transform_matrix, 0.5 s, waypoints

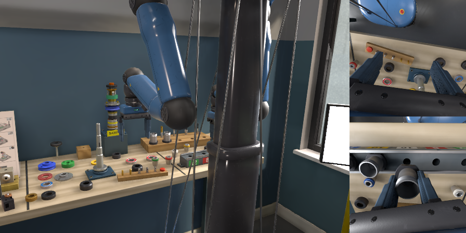R 333 -257 128, 0 0 -100, -21 98 0, 40. L 202 225 222, 0 0 -100, 0 100 0, 94. Base. Camera -770 557 548, 86 -45 -24, -46 -89 2
right matrix: -0.978 -0.208 0.001 0.333 -0.208 0.978 0.002 -0.257 -0.001 0.002 -1.000 0.128; gripper: 0.040
left matrix: -1.000 0.000 0.000 0.202 0.000 1.000 0.000 0.225 0.000 0.000 -1.000 0.222; gripper: 0.094
base: 0.000 0.000 0.000

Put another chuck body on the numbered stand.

right matrix: -0.970 -0.242 0.001 0.322 -0.242 0.970 0.002 -0.260 -0.001 0.002 -1.000 0.123; gripper: 0.030
